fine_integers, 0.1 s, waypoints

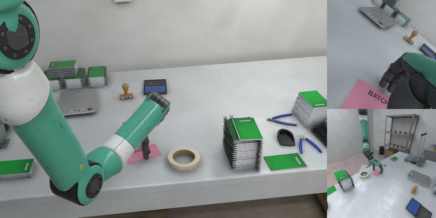R 602 205 30, 0 0 -100, 49 87 0, 74, tips 21 11 153, 29 105 155, 6 105 154. Camera -188 -584 857, 65 56 -52, 63 -77 -4
60184,20527,3018,-8013,-30336,-24,7360,2127,1089,15340,2941,10489,15468,600,10490,15447

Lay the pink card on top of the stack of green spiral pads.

60184,20527,2018,-8019,-30345,-30,7304,2138,1120,15285,2937,10511,15468,602,10511,15450
